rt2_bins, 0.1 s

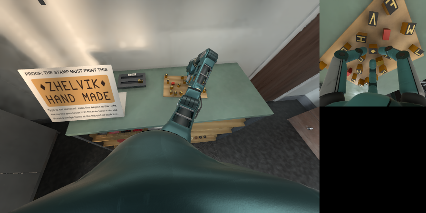R 606 -279 40, 0 0 -100, -98 -22 0, 32, tips 0 -24 153, 21 12 152, -21 12 152. Base. Camera 97 -7 599, 50 -5 -86, -11 -99 0

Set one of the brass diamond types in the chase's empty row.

0 128 128 127 128 128 128 216 128 129 128 127 127 128 129 127 128 128 128 128
